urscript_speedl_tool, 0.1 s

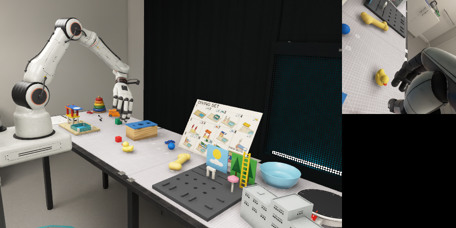R -261 420 1524, -18 98 -10, 42 -2 -91, 27, tips 21 42 177, 34 91 178, 9 91 178, -14 57 94, -30 55 84. Base. Camera 587, 1 25 97, 100 -3 0

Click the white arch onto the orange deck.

speedl(in_tool([0.073, 0.228, 0.004, -0.07, -0.04, -0.73]), a=5)
rq_move(205)
set_thumb([0.000, 0.000, 0.000])
set_index([0.000, 0.000, 0.000])
set_middle([0.000, 0.000, 0.000])
set_ring([0.000, 0.000, 0.000])
set_little([0.000, 0.000, 0.000])
set_base([0.000, 0.000, 0.00])
